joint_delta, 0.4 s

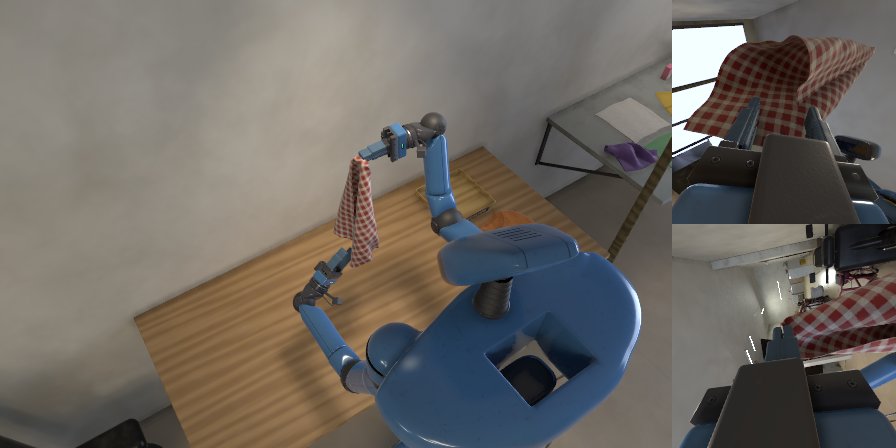R joints 5 68 95 88 -94 72, 579 -36 1651, 9 99 -7, 0 -7 -100, 2. L joints 0 21 73 129 -87 -14, 566 39 1276, 1 -77 63, -28 61 74, 61. Torso joints 812. Base. Camera -371 619 2741, 55 -32 -77, -54 -84 -3

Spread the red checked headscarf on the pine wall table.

R500500500500500500502 L497496562496539543500 B500500500
